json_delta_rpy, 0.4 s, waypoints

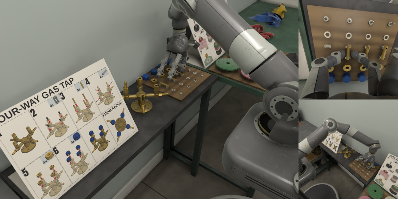R 594 -311 37, -12 9 -99, 1 100 9, 18, tips 0 -22 176, 30 125 157, 0 19 178, -30 125 157. Base. Camera 8 666 727, 49 -62 -61, -79 -62 0

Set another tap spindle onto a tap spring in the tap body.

{"arm": {"position": {"x": 0.1, "y": 0.3, "z": -1.6}, "rotation": {"roll": 0.0, "pitch": -0.1, "yaw": 0.0}, "grip": 0.06, "thumb": {"thumb_x": 0.0, "thumb_y": 5.0, "thumb_z": 0.0}, "index": {"index_x": 0.0, "index_y": 0.0, "index_z": -0.2}, "middle": {"middle_x": 0.0, "middle_y": -4.0, "middle_z": 0.0}, "ring": {"ring_x": 0.0, "ring_y": -0.1, "ring_z": 0.1}}, "base": {"forward": -0.1, "left": 0.0, "turn_left": 0.0}}
